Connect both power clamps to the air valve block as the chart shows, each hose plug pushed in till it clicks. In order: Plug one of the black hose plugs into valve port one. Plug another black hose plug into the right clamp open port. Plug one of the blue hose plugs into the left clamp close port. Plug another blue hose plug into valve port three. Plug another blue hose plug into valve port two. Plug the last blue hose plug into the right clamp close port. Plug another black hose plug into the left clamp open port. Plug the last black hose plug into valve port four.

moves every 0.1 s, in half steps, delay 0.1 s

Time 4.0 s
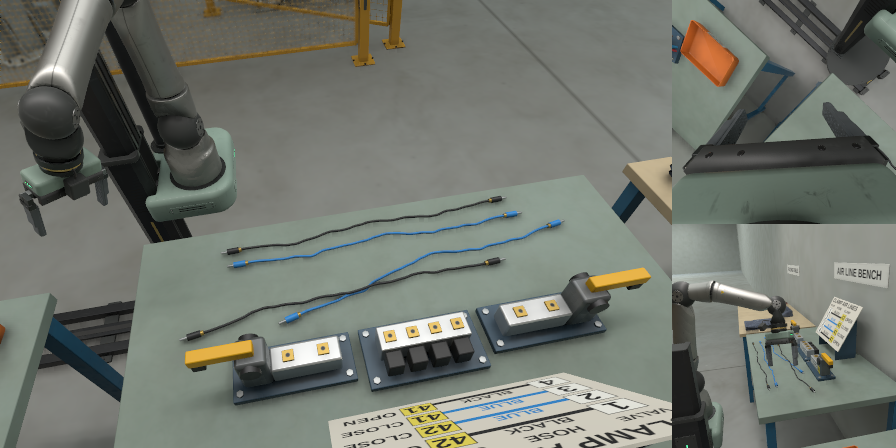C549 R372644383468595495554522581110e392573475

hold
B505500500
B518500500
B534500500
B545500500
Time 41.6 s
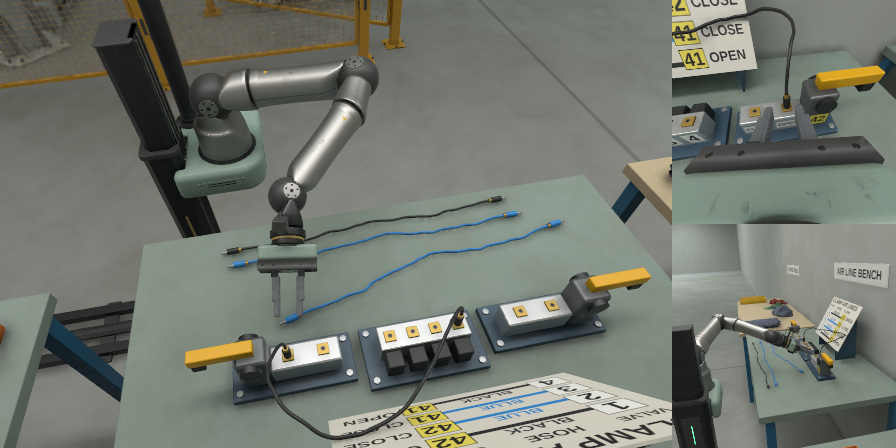C549 R474673344503545411401492492031e511633477

R503476528523462526500
R502478527524464528500
R504480524523466530500e484458490
R504482524521466533500
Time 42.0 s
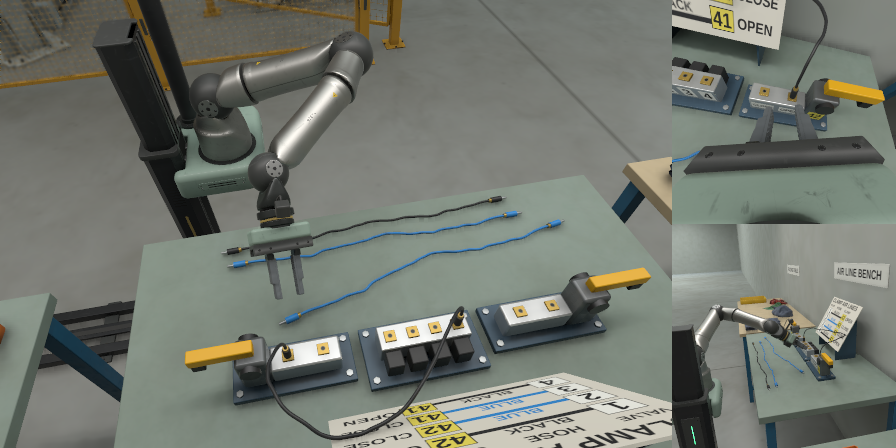C549 R474667351516563424410477462031e507618476

R506486523522468535500
R502488520521472537500
R504492518519472538500
R506496517519472538500e503510495
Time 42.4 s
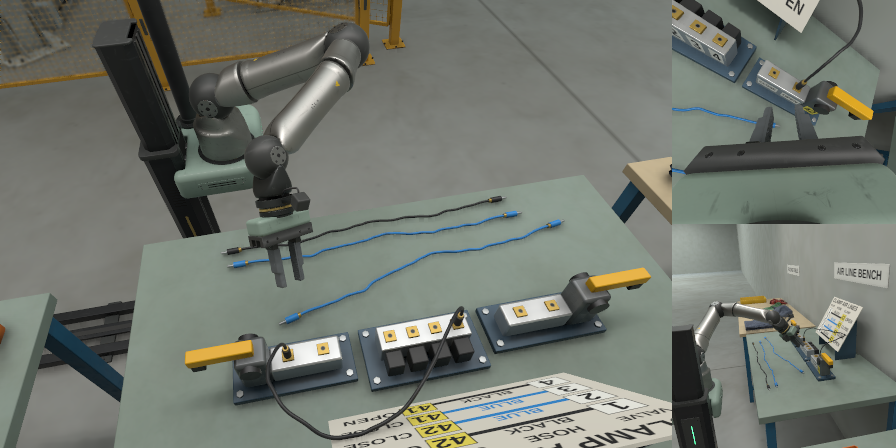C549 R475664356512578439431462438031e505612475

R505500515519474538500
R506504513518472541500
R506508511518472541500
R505512509519472538500
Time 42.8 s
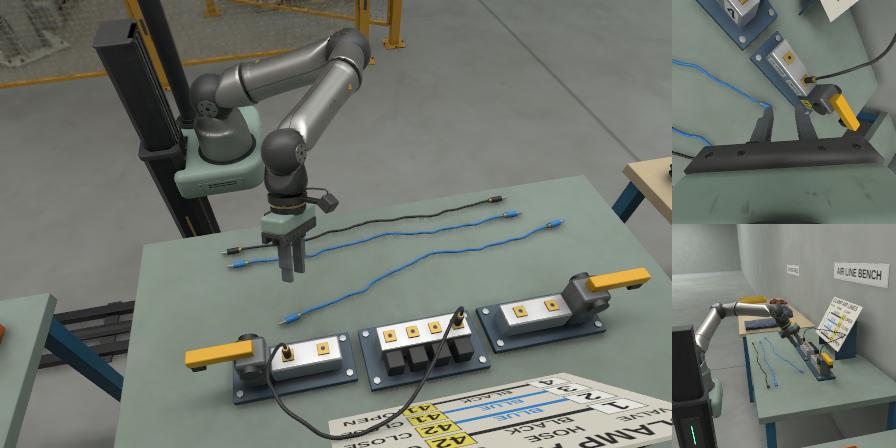C549 R477664359499587451460455420031e505615474

R504516507520472535500
R502518506520470535500e505522484
R504522505521468533500e505524484
R503526503523468530500e502518480
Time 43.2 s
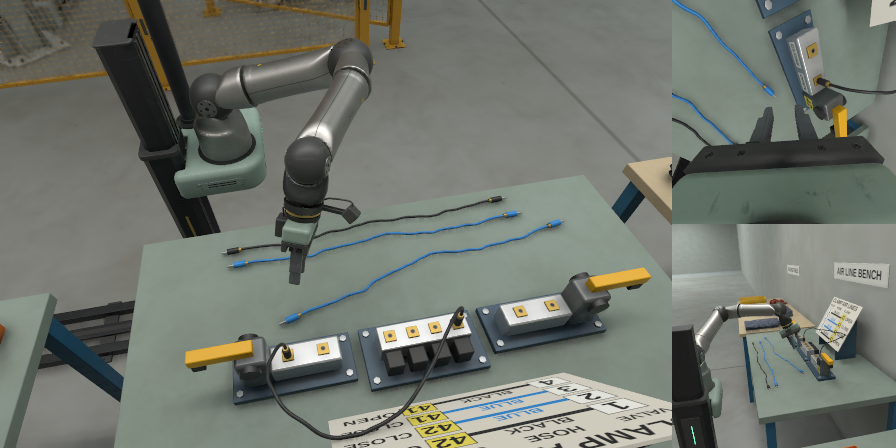C549 R477668361483591463492462408031e507619471

R501528502525466530500e500516475
R502534499527466525500e497512472
R499540498530466520500e495512466
R495552497528466516500e495516466
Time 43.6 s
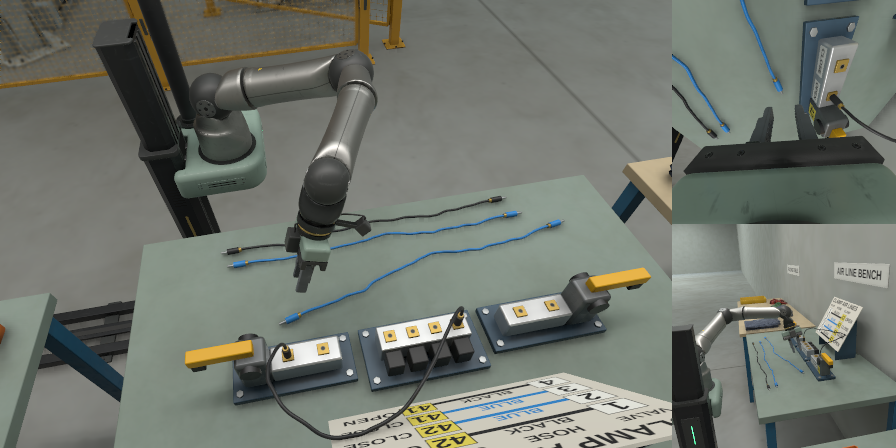C549 R478675361472593476523482404031e507623466

R492568494525472513500e496522468
R489570491517482507500e496524470
R489556491507492502500e500524481
R491534497
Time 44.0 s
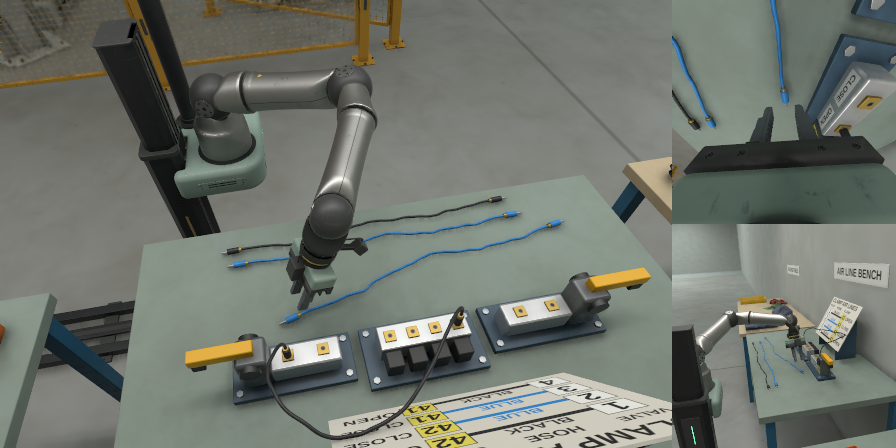C549 R476689359467593486541500409031e506628458

R496514499
hold
R502500499
hold
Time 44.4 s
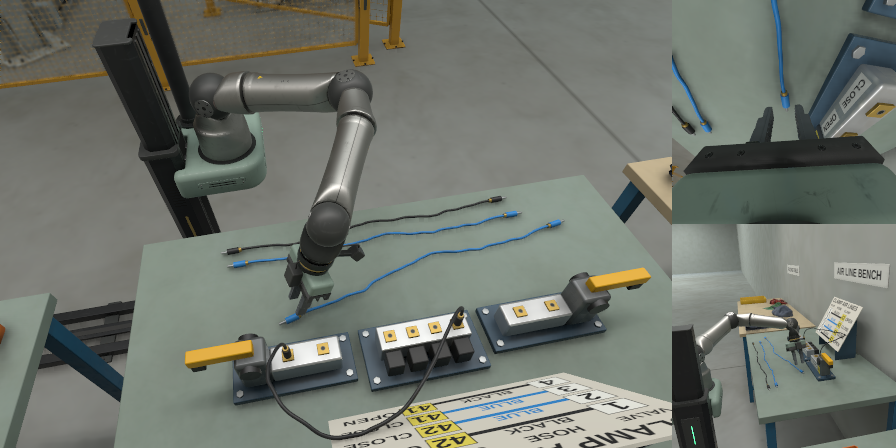C549 R475692359468593485541500409031e506630457

R499506498500498500500
R497516497500494500500
R494526496500494500500
R492532494500496500500
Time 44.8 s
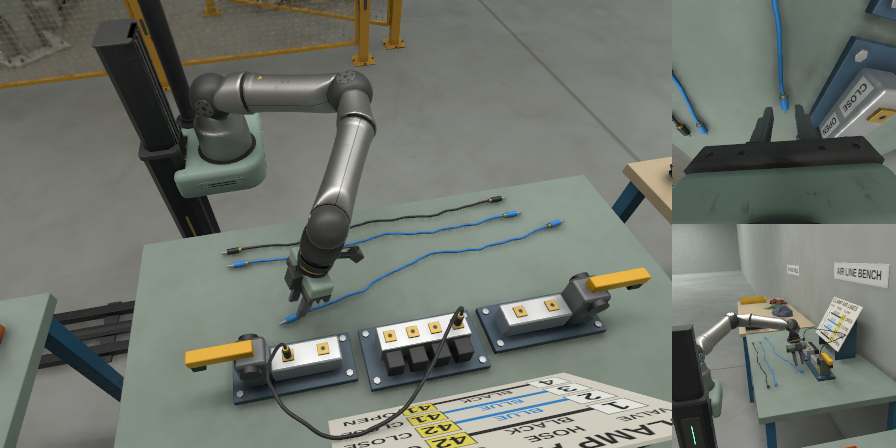C549 R474695359468594485544500410031e506630457

R490532495
R490528495
R490522495
R492518496
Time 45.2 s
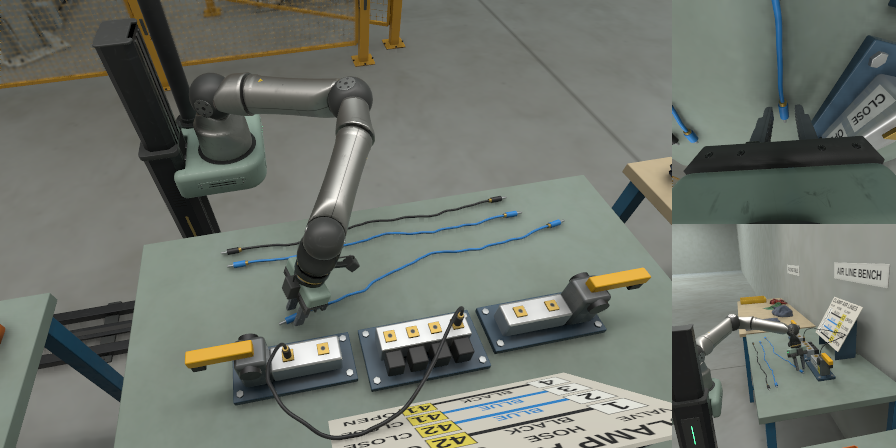C549 R472701357468593484545500410031e506633455

R497512499
R500506500
hold
hold
R500500500500500500469
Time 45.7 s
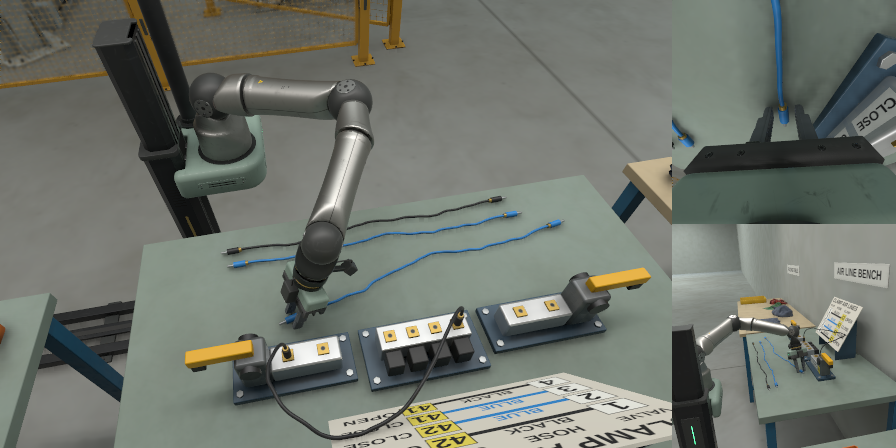C549 R472703357468593484545500410031e506634455

hold
hold
hold
R496498499
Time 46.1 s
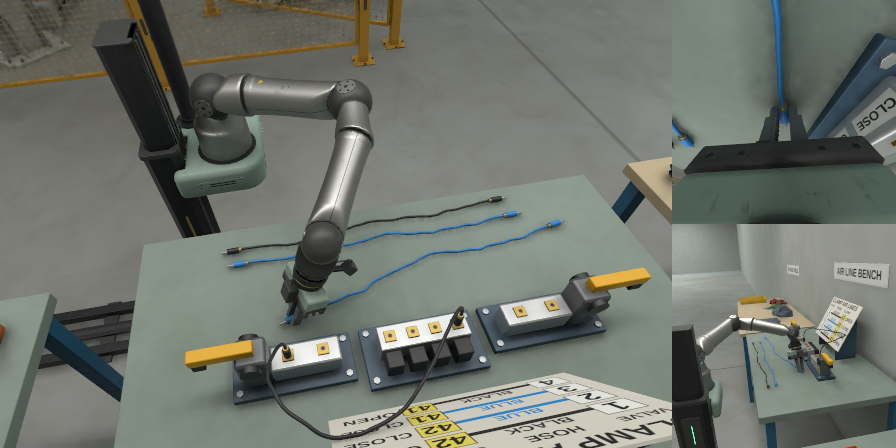C549 R472703357468593484545500410013e506634455

R480488498
R461476496e494490489
R433474495
R408480497
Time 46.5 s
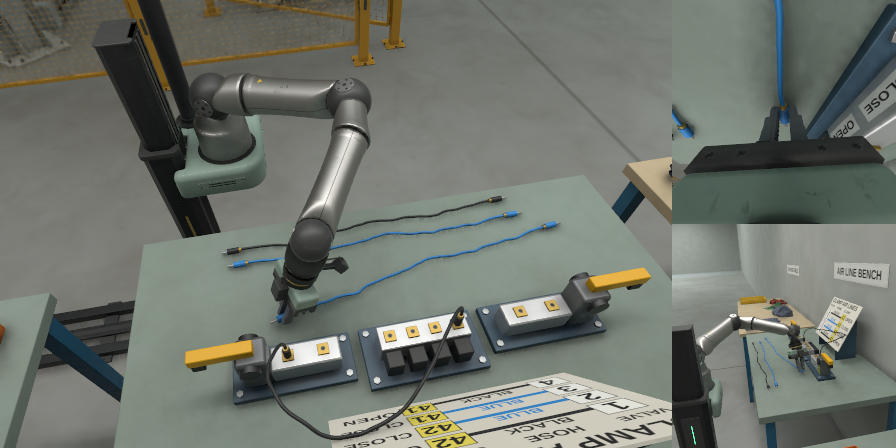C549 R465700357468594484545500411013e505633454

R390488499
R386498498e476484459
R394510497e475492456
R408518497e475498456
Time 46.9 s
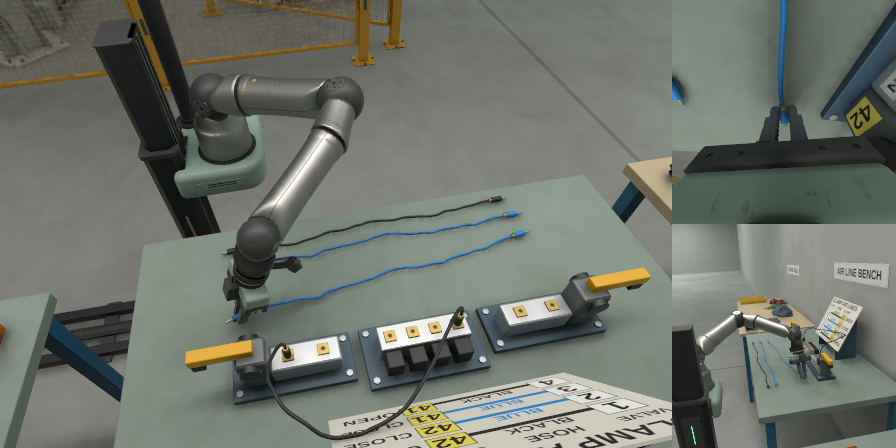C549 R441699356468594484545500410013e500627446

R435522496
R461522496
R482512497
R496504499
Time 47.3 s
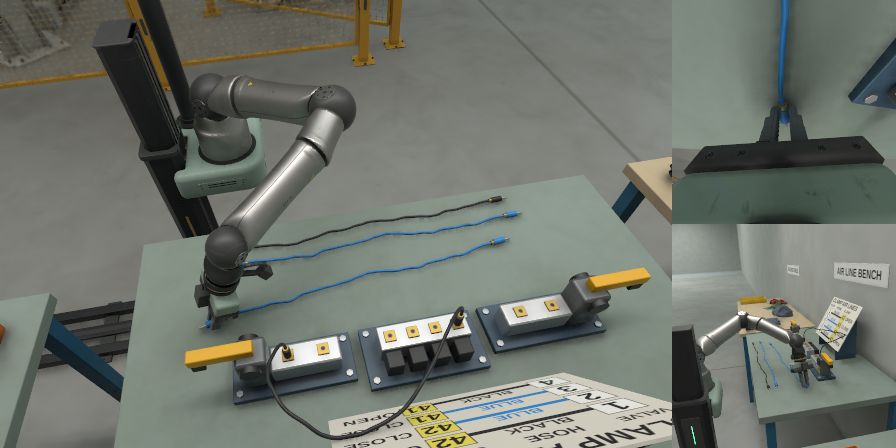C549 R428703355468593484545500410013e496627438

hold
hold
R500500500500500500518
hold
hold
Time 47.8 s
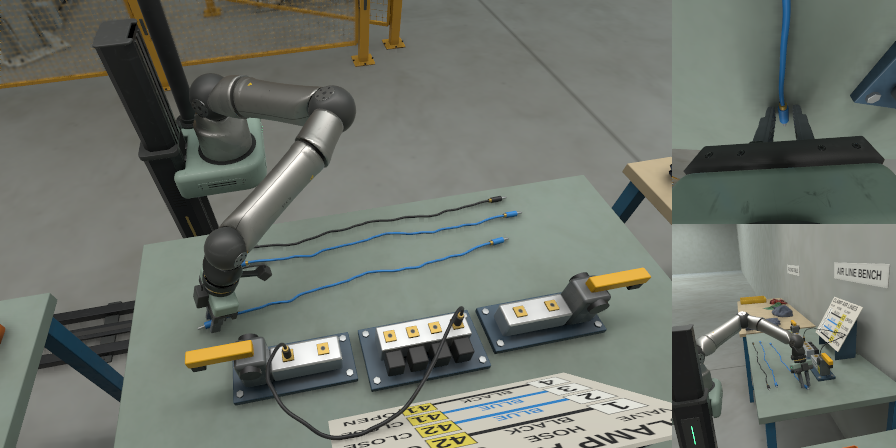C549 R428703355468593484545500410032e496628438

hold
R508490504
R520472508
R539454515499508496500
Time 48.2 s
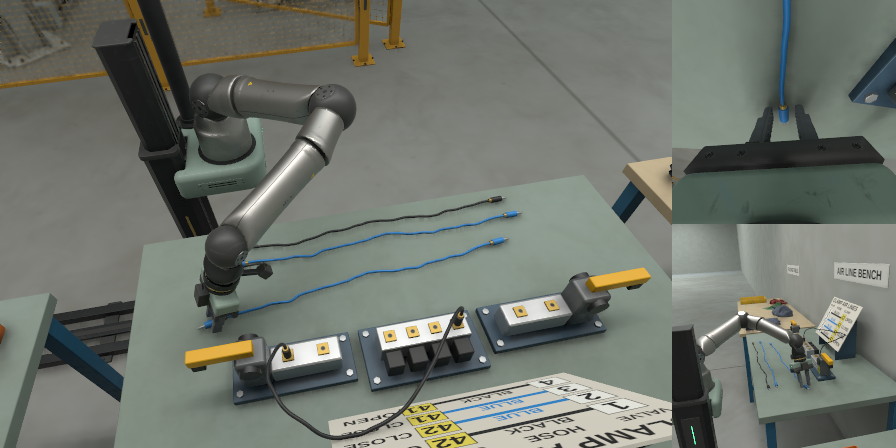C549 R429702356468593484545500410031e496627439

R562446522496520493500e522484547
R578448527492532488500e524488553
R581458528491540484500e520490548
R574470526492546484500
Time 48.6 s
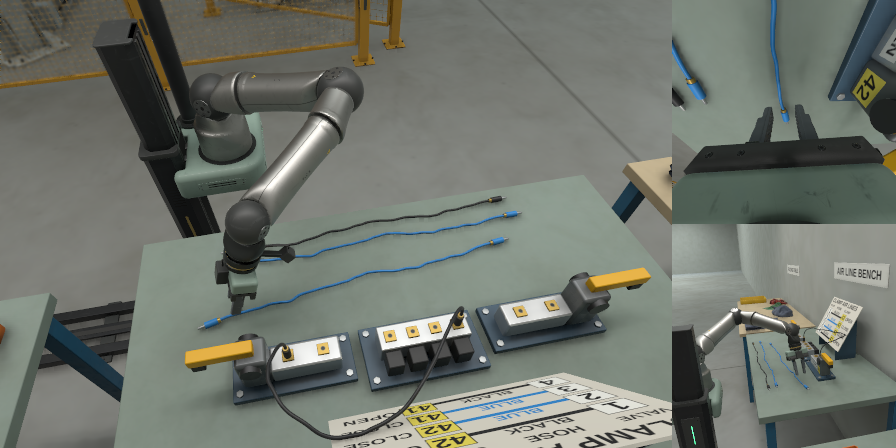C549 R444690361472595485527493404031e500623448

R571478523494548483500
R568480522494546483500
R566482522494546483500e511502528
R568486522495548485500
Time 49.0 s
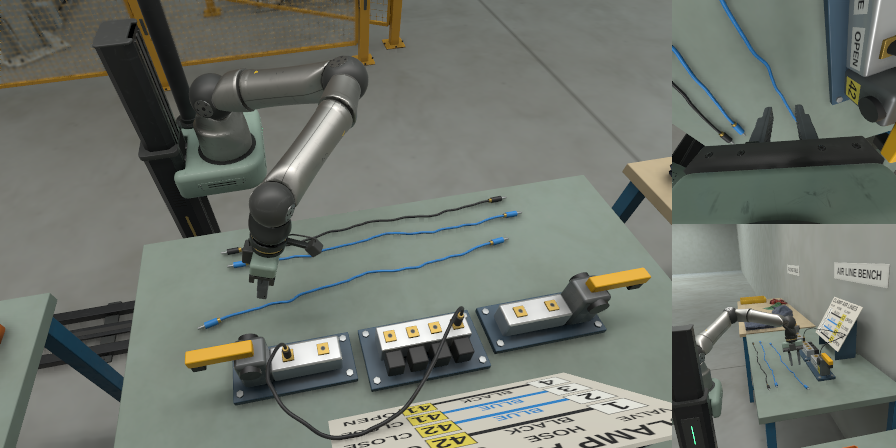C549 R460685366480597489490486401031e503621456

R570488521495548485500
R573486524497548484500
R576486525499548484500
R577490523499548485500e509506527
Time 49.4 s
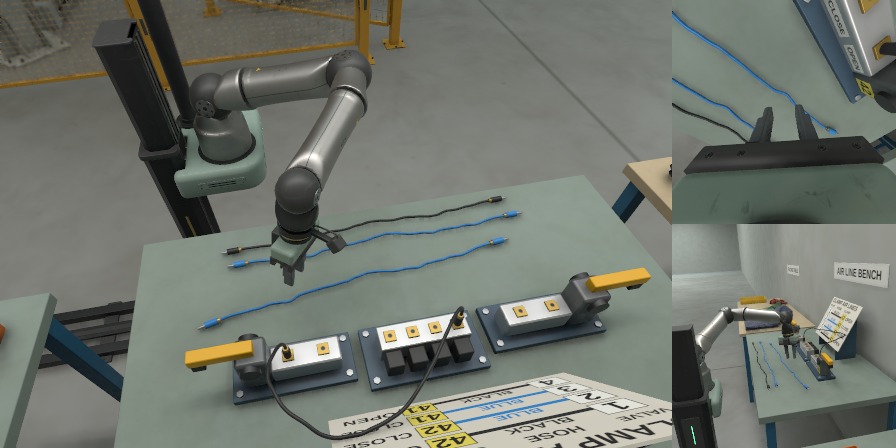C549 R476682371488599492453487413031e506622463

R578492525500548487500e508508525
R580492526502548487500e506504525
R580492526501548485500e506504523
R582494525502548487500e506502523
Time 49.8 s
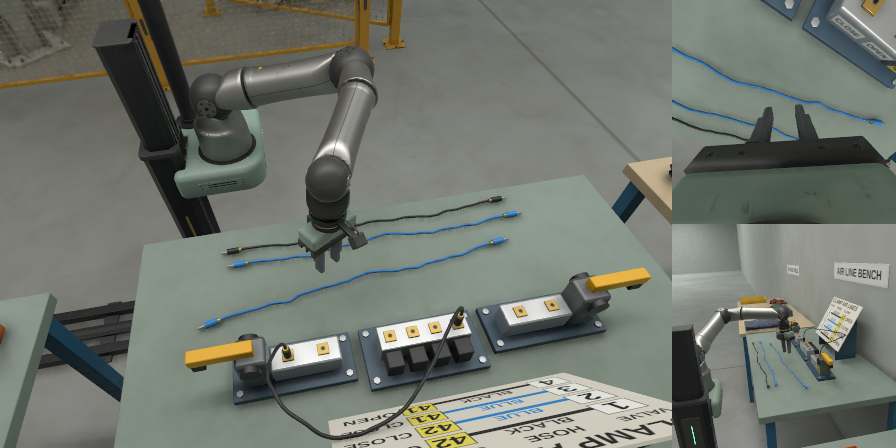C549 R494680377496600495423494436031e507623469

R582494525504550488500e504502520
R582496525506550487500e504502518
R582498525506548487500e503502516
R582500525506548487500e504504511
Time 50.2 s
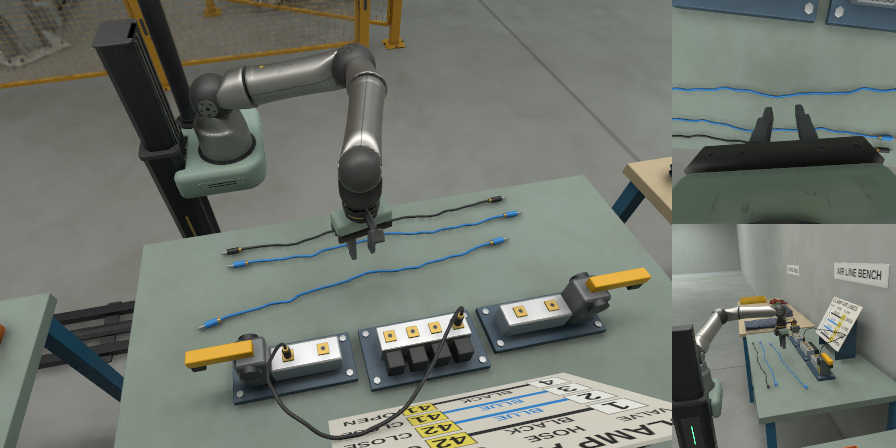C549 R512679383505600498405504469031e508623474

R582500525507548489500e503502514
R580500524509548489500e503506509
R580502524511548488500
R579504522511548490500
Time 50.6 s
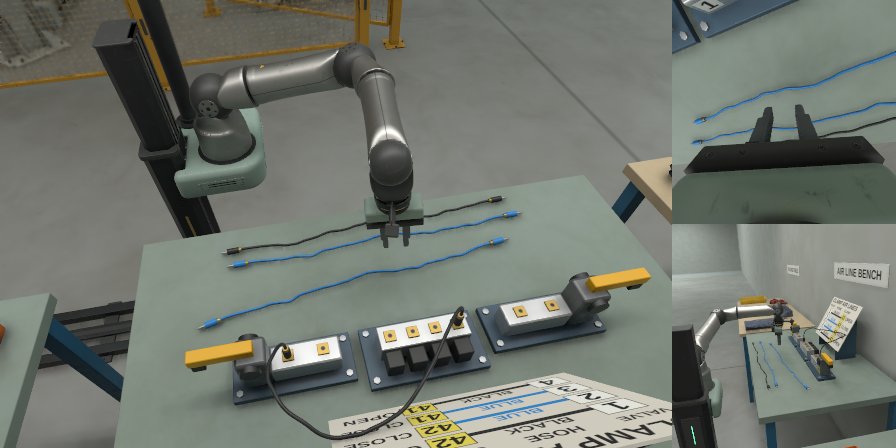C549 R530679388513599501401513507031e509625477

R577502523512548492500
R575504524514548491500
R573506522514548491500
R571508523514548491500
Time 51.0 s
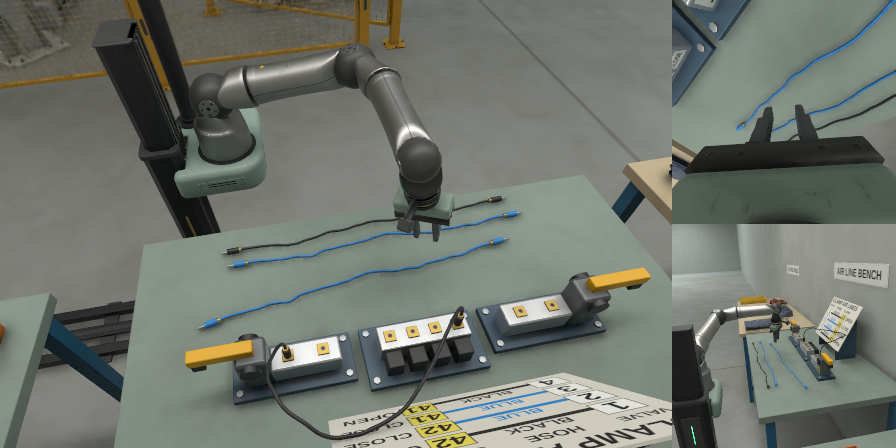C549 R548680393521598505411516544031e509625477

R570508521516548491500e502512499
R568510520516548492500
R565512518518546492500
R568512520518546492500
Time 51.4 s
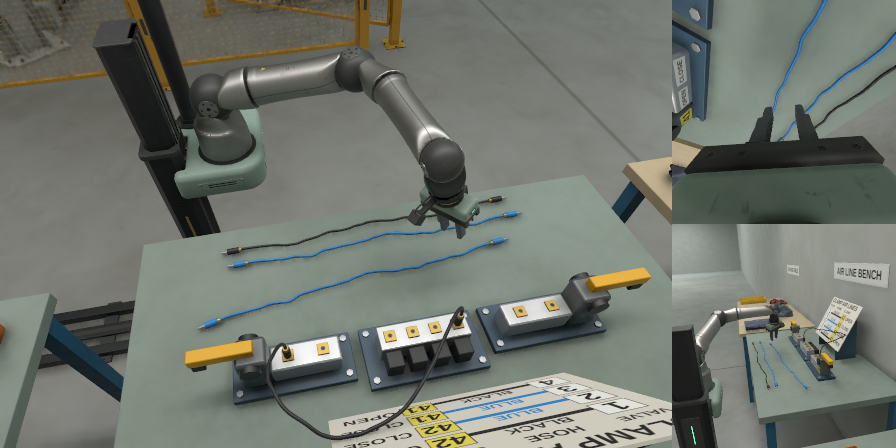C549 R563682398529596508434513574031e510627477

R573516522519546494500
R575524524519542494500
R577532523517536494500
R566534520511526496500
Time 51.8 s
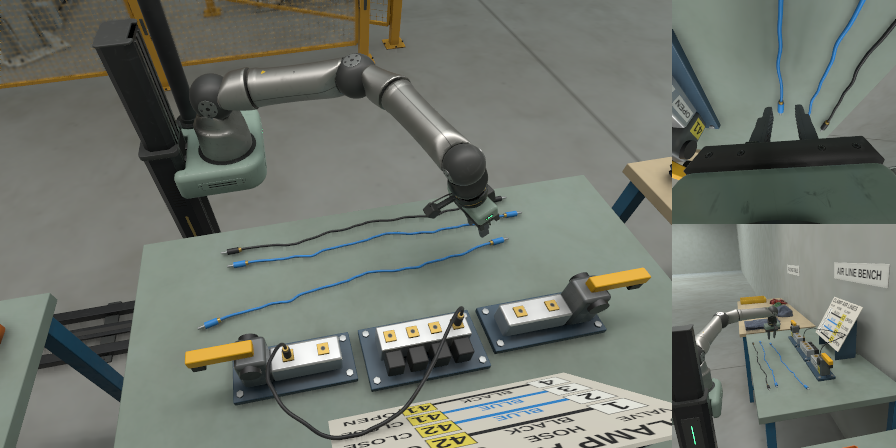C549 R580686403536593511463504593031e510629474

R544534513506512498500
R523526507
R509510501
hold
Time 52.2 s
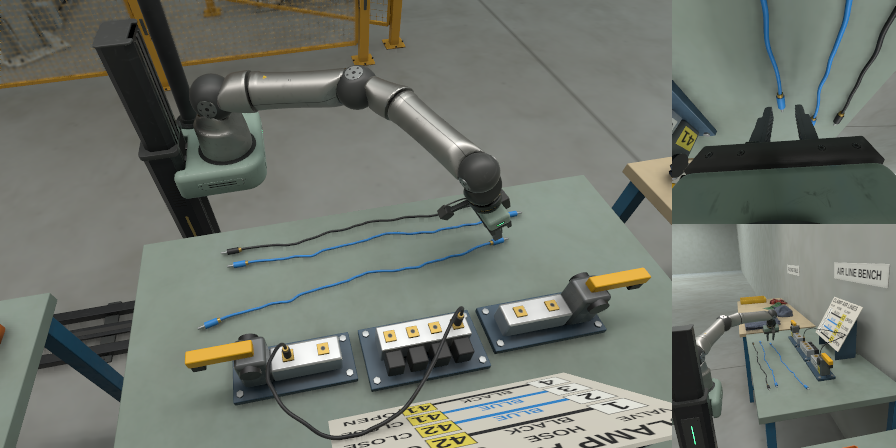C549 R588693406538592512471500596031e510635470

hold
hold
R505510496500502500500
R511522494500504500500
R513530496500504500500
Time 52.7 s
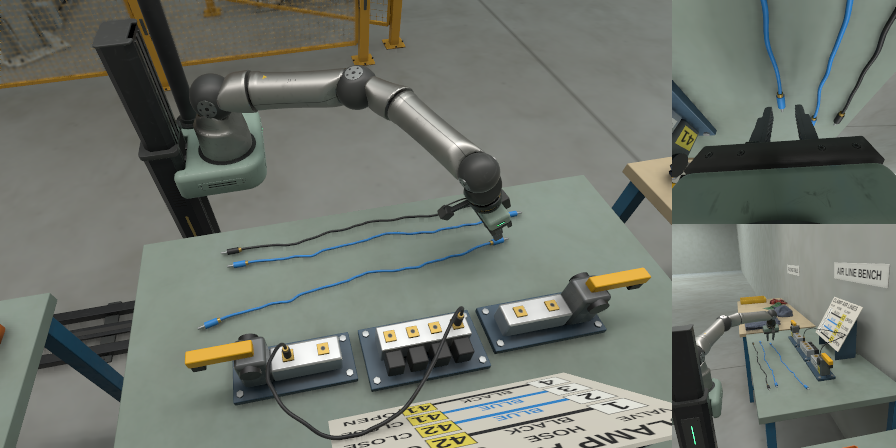C549 R589693406538592511472500596031e510635470

R515530499
R513528502
R511526503
R509520503
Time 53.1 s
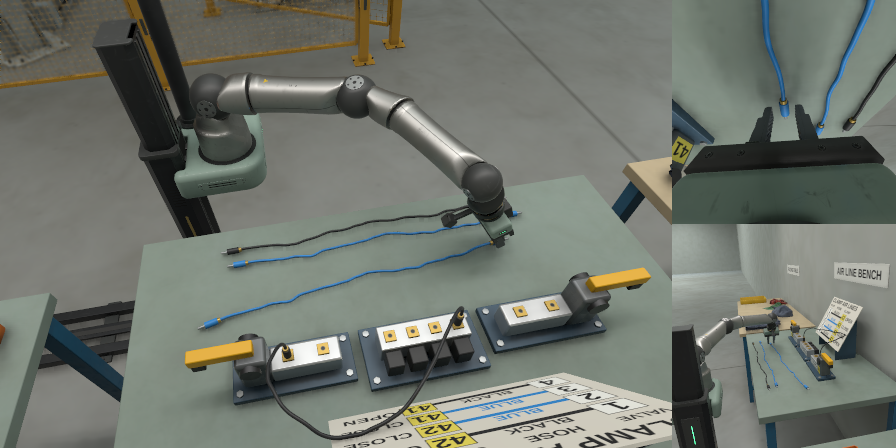C549 R592700405538592511473500596031e510640467

R506516500
R504510501
hold
hold
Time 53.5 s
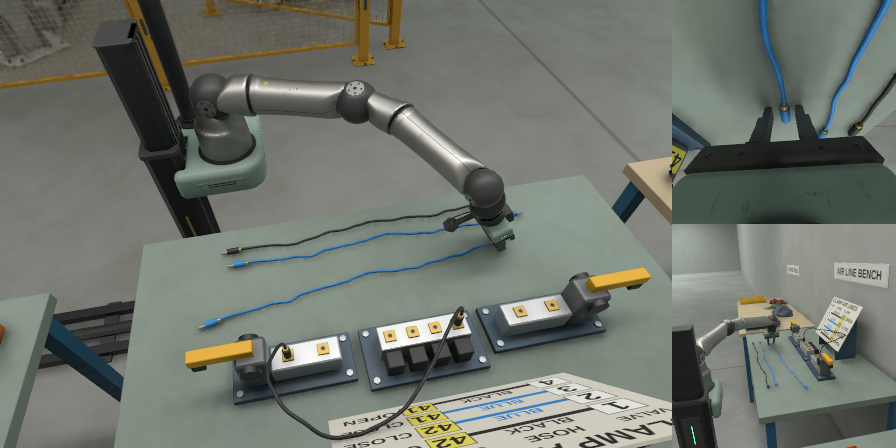C549 R593703406539592511474500596031e510642466

hold
R500500500500500500468
hold
hold
hold
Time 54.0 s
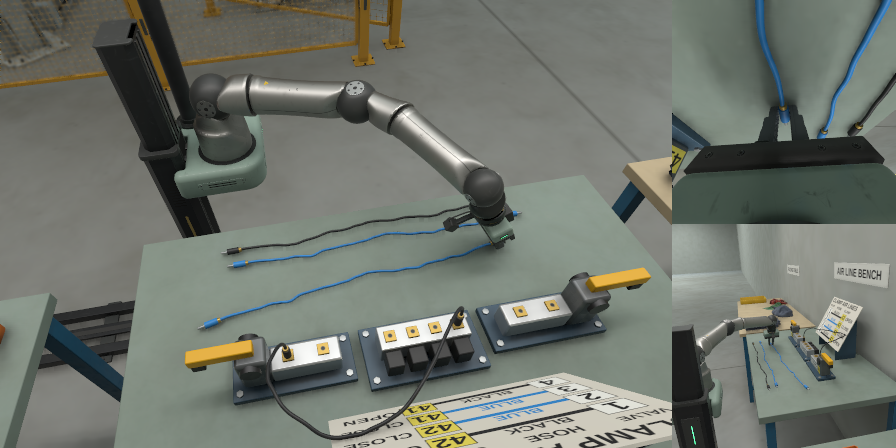C549 R593703406539592511474500596014e510642466

R500496500
R499478498
R497456492497498499500
R492432482491492497500e499472503
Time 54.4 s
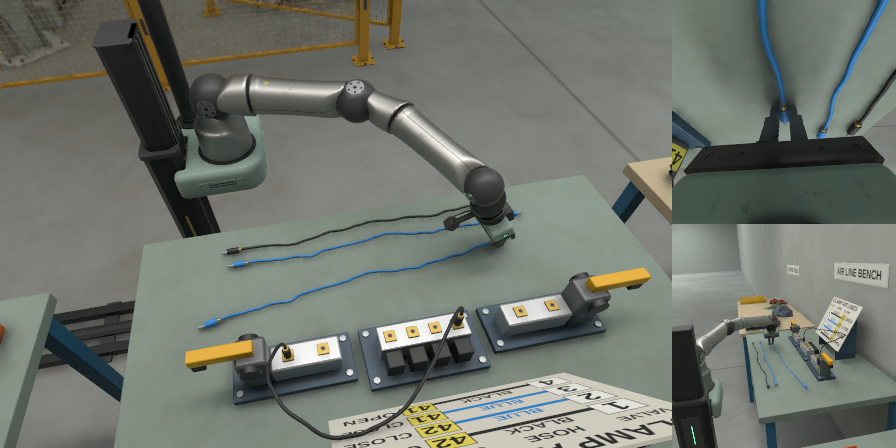C549 R593701405539592511474500596013e510641466

R488418470482484496500e498468507
R487426462473476494500
R486440458466472492500
R486454458462470494500
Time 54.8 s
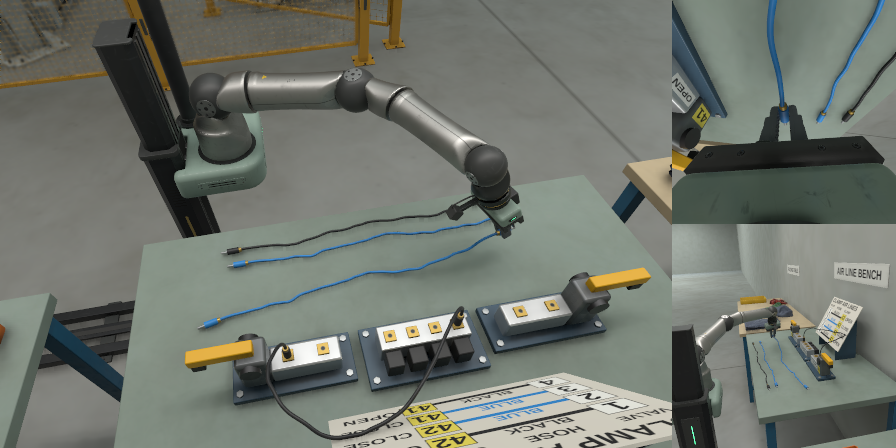C549 R591685399541591503462514592013e510634468

R489460459461470496500
R488466458461470498500
R488470458462470500500
R490474457462472500500
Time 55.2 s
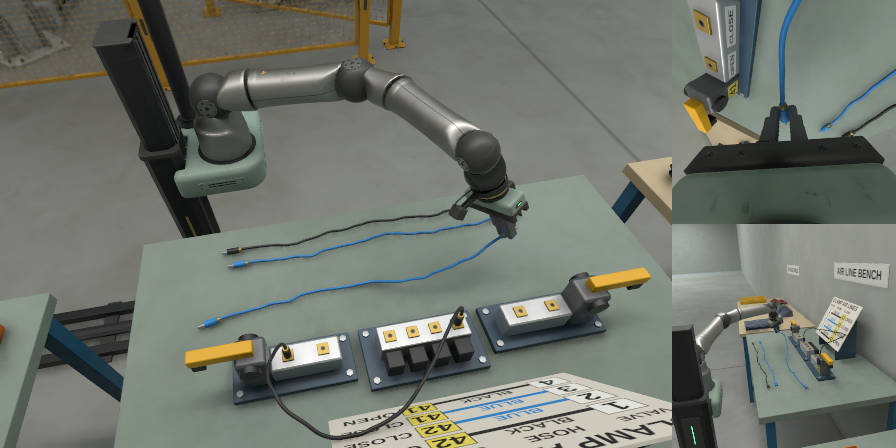C549 R588676390546588487444540572013e510630472

R492476456461472502500
R492478456460472505500
R491480454460474505500
R494482456460476507500e503516508
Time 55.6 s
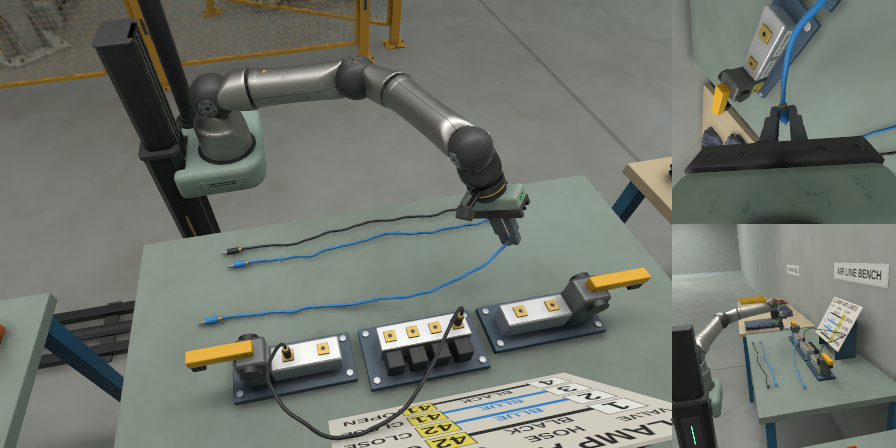C549 R586670380548583471430556543013e510630474

R494486458461476509500e504524505
R494488458459476509500
R494490458459476511500
R498494461458478514500
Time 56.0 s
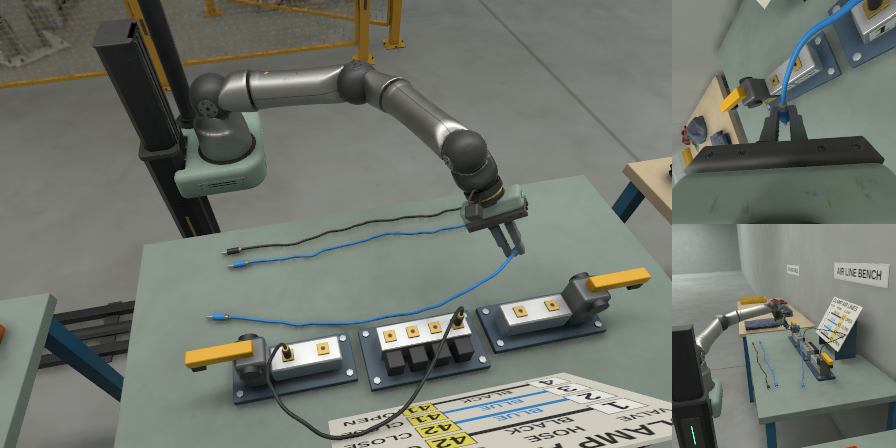C549 R584667370550575456420560511013e511634474

R499496460458480514500
R501498464459480516500
R499500466459480518500
R503502470460482520500
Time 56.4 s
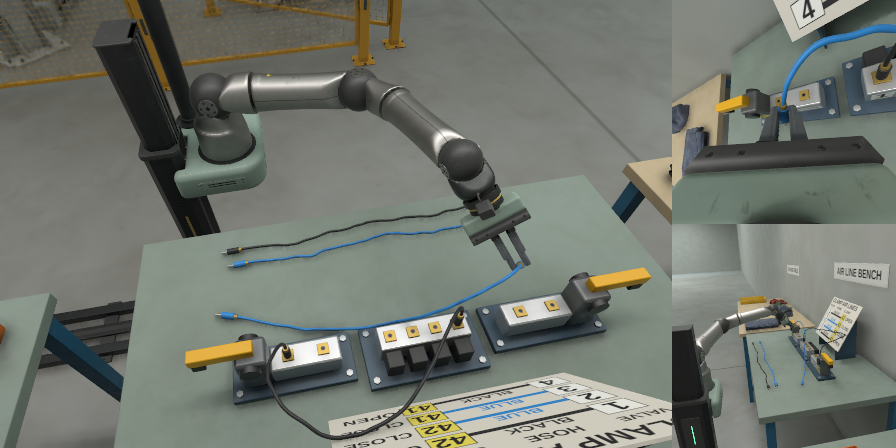C549 R584666362550564443415548479013e512640474

R503506470458484520500
R503508472459486522500e502548499
R504510473461486521500e500552494
R506518475465488520500
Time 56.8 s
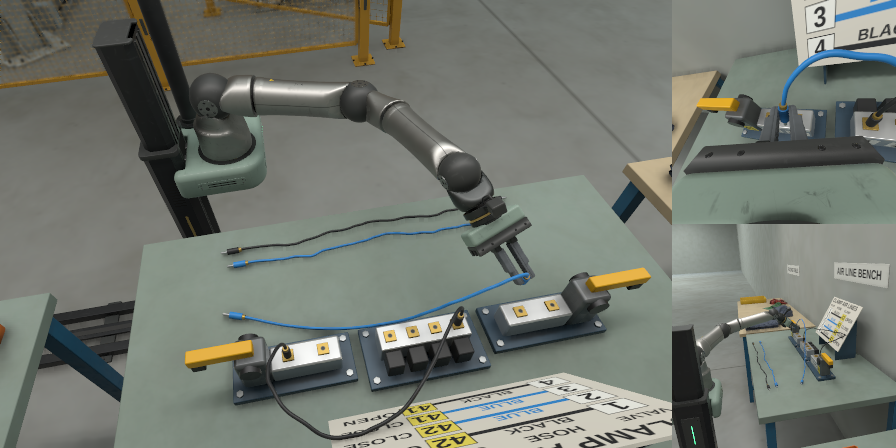C549 R584667355549553430413523457013e512648474

R506524475468492519500
R506530481481496513500
R504532488493498504500
R503520495
